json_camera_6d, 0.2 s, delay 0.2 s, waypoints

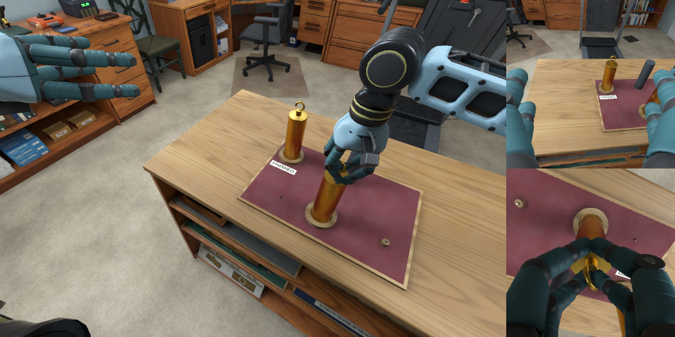R 182 6 462, 0 67 74, -98 -14 12, 0, tips 19 -5 131, 19 7 131, -19 7 131, -19 -6 131. L -210 -144 319, 62 -34 70, 77 43 -47, 112, tips 19 66 131, 19 -66 131, -19 -66 131, -19 66 131. Camera 562, 0 -67 -74
{"right": {"position": [0.182, 0.006, 0.462], "rotation": [-0.185, 0.731, -0.657, -0.983, -0.139, 0.123], "gripper": 0.000, "thumb": [0.019, -0.005, 0.131], "index": [0.019, 0.007, 0.131], "middle": [-0.019, 0.007, 0.131], "ring": [-0.019, -0.006, 0.131]}, "left": {"position": [-0.210, -0.144, 0.319], "rotation": [0.136, -0.837, -0.530, 0.771, 0.425, -0.474], "gripper": 0.112, "thumb": [0.019, 0.066, 0.131], "index": [0.019, -0.066, 0.131], "middle": [-0.019, -0.066, 0.131], "ring": [-0.019, 0.066, 0.131]}}

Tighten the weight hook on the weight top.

{"right": {"position": [0.172, 0.002, 0.466], "rotation": [-0.721, 0.515, -0.464, -0.693, -0.536, 0.482], "gripper": 0.000, "thumb": [0.019, -0.002, 0.130], "index": [0.019, 0.002, 0.129], "middle": [-0.019, 0.002, 0.129], "ring": [-0.019, 0.000, 0.129]}, "left": {"position": [-0.210, -0.144, 0.319], "rotation": [0.135, -0.837, -0.530, 0.773, 0.423, -0.472], "gripper": 0.112, "thumb": [0.019, 0.066, 0.131], "index": [0.019, -0.066, 0.131], "middle": [-0.019, -0.066, 0.131], "ring": [-0.019, 0.066, 0.131]}}
